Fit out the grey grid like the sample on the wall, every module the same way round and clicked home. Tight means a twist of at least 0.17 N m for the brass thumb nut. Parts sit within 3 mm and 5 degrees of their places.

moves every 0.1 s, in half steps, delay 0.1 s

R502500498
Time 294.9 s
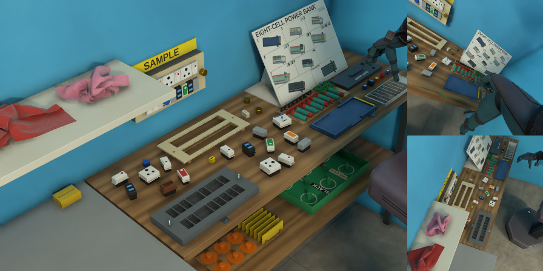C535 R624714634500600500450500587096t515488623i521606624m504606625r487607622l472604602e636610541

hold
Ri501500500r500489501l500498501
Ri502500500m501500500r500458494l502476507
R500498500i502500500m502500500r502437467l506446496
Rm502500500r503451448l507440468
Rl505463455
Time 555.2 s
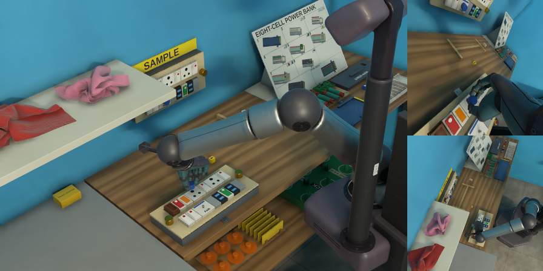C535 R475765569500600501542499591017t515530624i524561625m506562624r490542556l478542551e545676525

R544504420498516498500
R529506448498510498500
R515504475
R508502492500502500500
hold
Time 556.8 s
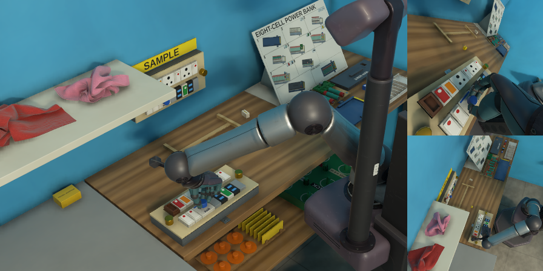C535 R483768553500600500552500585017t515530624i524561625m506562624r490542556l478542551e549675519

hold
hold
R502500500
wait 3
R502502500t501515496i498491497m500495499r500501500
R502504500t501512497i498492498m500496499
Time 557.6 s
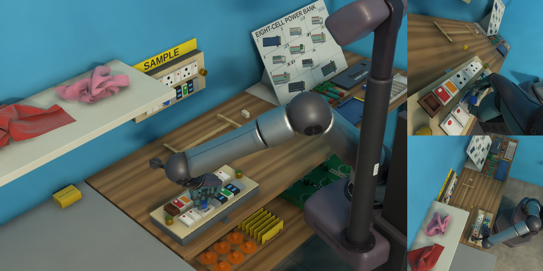C535 R483769553500600500552500585017t515530624i524561625m506562624r490542556l478542551e549675519

Rt500504499i500497499m500499499
Rt501498500i500501500m500501499r500499500
Rt501496500i500503500m500503500
Rt500496500i500504500m500504500
Rt500497500
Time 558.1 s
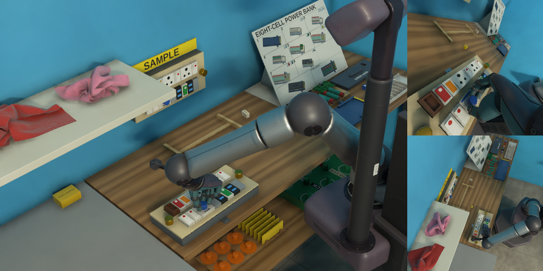C535 R483770553500600500552500585022t515527624i524563626m506564625r490542556l478542551e549676519

Rt500499500i500505500m500503500r500499502l500499501
Rr500498503l501497503
R502498502m500502501r500499506l501498505
R502490502r500500504
R500482500r500500503l500500502
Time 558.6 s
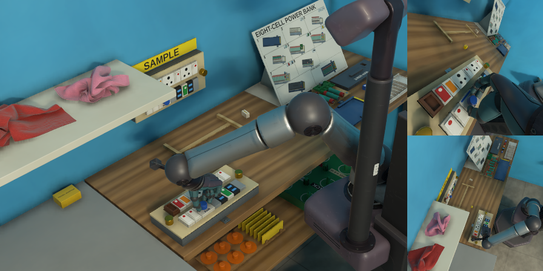C535 R483770553500600500552500585029t515525624i524569626m506568625r490540561l479539555e549676519

R496476492r500500502l500500502
R491476482r500500502
R489484477r500500502
R489494475t500499501r500500502l500500502
R493502482r500500502
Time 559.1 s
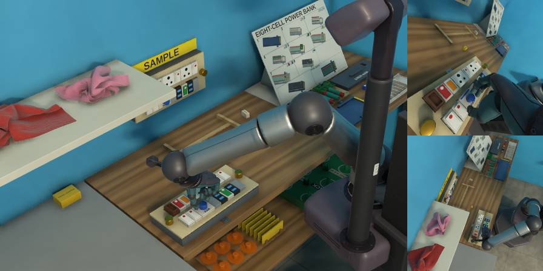C535 R482766550500600500552500585029t515525624i524569626m506569626r490540564l478539557e549675519

R496508492
R500516498l501500501
R502522502
R502528500500500500500
R502534498
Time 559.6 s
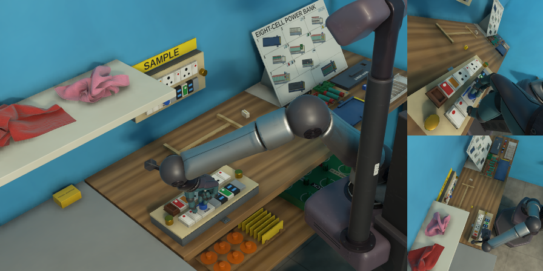C535 R481767548500600500553500585029t515524625i524568625m506567625r490540566l479539559e548677518

R500536496m501503501
R500538496
R500538496i500503502m501504502
R500536496m501505502
R500524496i500504503m501505503
R500510496i501505503m501506503
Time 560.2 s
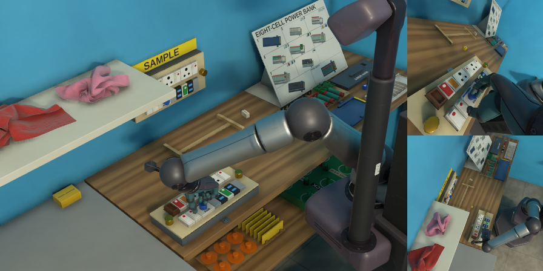C535 R481767549500600503553497585028t515524625i523567624m506566624r490540566l479539559e547678517

R502500496
R504492502i501504501m500505502
R515492519
R524492535
R522498531i500498499m500499499
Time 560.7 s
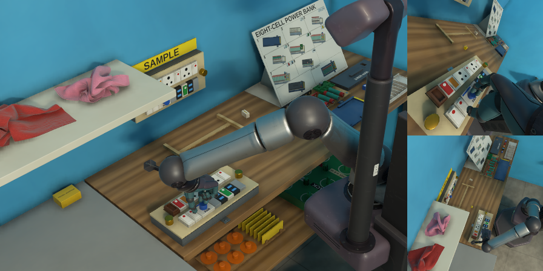C535 R481766549500600501552499585033t515524625i524571626m507572627r490540566l479539559e548677518

R513506517m500497499
R504514504m500497499
R502520500
R502518500
R502514500
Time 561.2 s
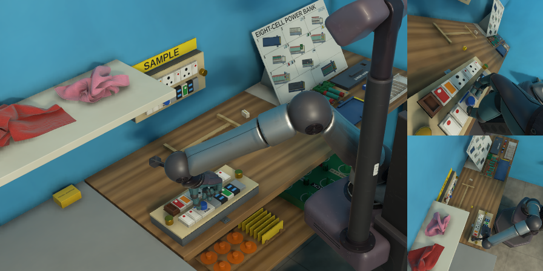C535 R483768552500600500552500585031t515524625i524569625m507570626r490540566l479539559e549675519

hold
hold
hold
Rt500506500i500489500m500489500
hold
